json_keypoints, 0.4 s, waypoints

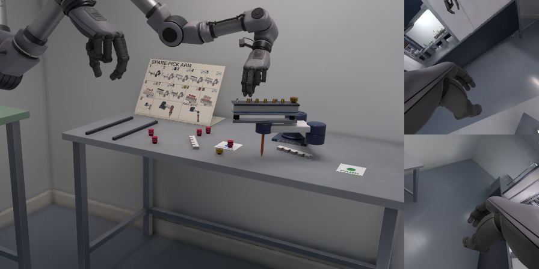R 480 -321 408, 1 0 -100, 100 -1 1, 32, tips 15 23 124, 23 71 125, 5 71 125, -11 40 66, -27 37 59. L 567 317 278, 0 0 -100, -10 99 0, 42, tips 15 -18 124, 23 -75 126, 5 -75 125, -11 -40 66, -27 -38 59. Base. Camera 1104 -1107 564, -43 86 -28, 89 45 3
{"right": {"points": [479.2, -321.0, 528.3, 453.6, -320.3, 408.1, 506.0, -320.7, 408.4], "thumb": [14.9, 23.3, 123.9], "index": [22.6, 70.9, 124.8], "middle": [5.0, 70.6, 125.0], "ring": [-11.3, 39.9, 65.8], "little": [-27.0, 37.3, 59.2]}, "left": {"points": [567.1, 317.3, 397.7, 563.7, 347.6, 277.6, 570.2, 286.2, 277.8], "thumb": [14.6, -18.4, 124.4], "index": [23.0, -74.9, 125.6], "middle": [5.0, -75.4, 125.2], "ring": [-11.3, -40.0, 65.9], "little": [-27.1, -37.7, 59.1]}, "base": [0.0, 0.0, 0.000]}

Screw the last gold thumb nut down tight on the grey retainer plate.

{"right": {"points": [479.2, -320.9, 528.3, 453.6, -320.2, 408.2, 506.1, -320.6, 408.5], "thumb": [14.9, 22.8, 123.9], "index": [22.8, 70.1, 124.8], "middle": [5.0, 70.8, 125.0], "ring": [-11.5, 40.5, 65.2], "little": [-27.1, 37.5, 59.1]}, "left": {"points": [505.6, 274.8, 373.5, 490.4, 302.1, 253.6, 520.6, 248.1, 253.5], "thumb": [14.7, -18.2, 124.4], "index": [22.6, -75.0, 125.5], "middle": [5.0, -75.5, 125.2], "ring": [-11.4, -40.0, 66.0], "little": [-27.1, -37.8, 58.9]}, "base": [-0.1, -0.2, 0.000]}
